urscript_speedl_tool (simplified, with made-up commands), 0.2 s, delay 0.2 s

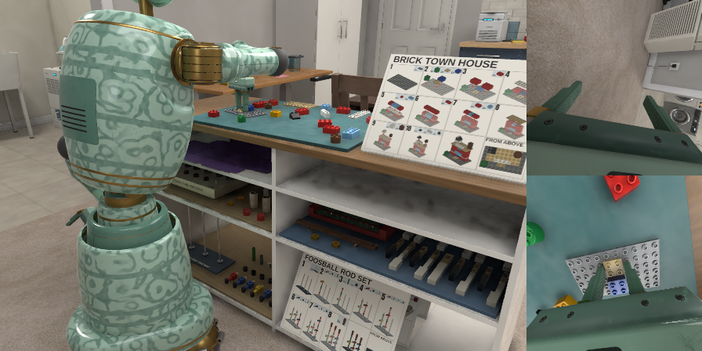R -87 331 1621, 1 100 1, -64 0 77, 33. L -731 786 1410, -77 64 4, -58 -72 39, 110. Base. Camera 1148, 0 36 93, 100 1 0

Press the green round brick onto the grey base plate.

right: speedl(in_tool([0.053, -0.068, -0.089, -0.01, 0.01, 0.09]), a=5)
right: rq_move(177)
left: speedl(in_tool([0.000, 0.000, 0.000, 0.00, 0.00, 0.00]), a=5)
left: rq_move(0)
set_base([0.000, 0.000, 0.00])
